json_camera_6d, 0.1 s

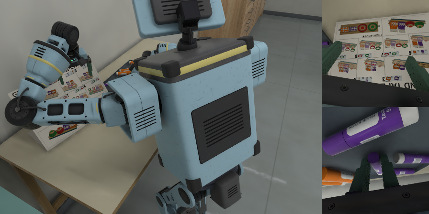R -206 -172 1486, -61 54 59, -18 63 -76, 20. L -358 -128 994, -9 65 75, -85 35 -40, 110. Base. Camera 833, -3 -77 -64
{"right": {"position": [-0.206, -0.172, 1.486], "rotation": [0.773, 0.566, 0.285, -0.179, 0.626, -0.759], "gripper": 0.020}, "left": {"position": [-0.358, -0.128, 0.994], "rotation": [0.521, 0.674, -0.524, -0.849, 0.347, -0.398], "gripper": 0.110}, "base": [0.000, 0.000, 0.000]}

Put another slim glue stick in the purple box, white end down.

{"right": {"position": [-0.206, -0.172, 1.486], "rotation": [0.773, 0.566, 0.285, -0.179, 0.626, -0.759], "gripper": 0.014}, "left": {"position": [-0.358, -0.128, 0.993], "rotation": [0.521, 0.674, -0.524, -0.849, 0.347, -0.398], "gripper": 0.110}, "base": [0.000, 0.000, 0.000]}
